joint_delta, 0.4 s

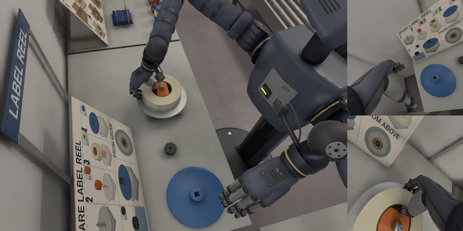R joints 123 56 -124 112 86 -69 68, 505 -263 88, -27 8 -96, 94 -21 -28, 43, tips 15 18 125, 21 76 126, 4 76 126, -13 72 121, -28 72 110. L joints 122 60 -83 119 89 -93 59, 456 231 284, 0 0 -100, -100 0 0, 96, tips 15 12 123, 21 -106 124, 4 -106 125, -13 -107 122, -28 -104 102. Torso joints 639. Base. Camera 702 268 833, -28 -45 -85, -89 45 6

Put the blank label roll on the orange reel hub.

R503501502499505496497509t500493500i500504500m500504500r500509500l500511500 L501501501501501499500500 B500500500
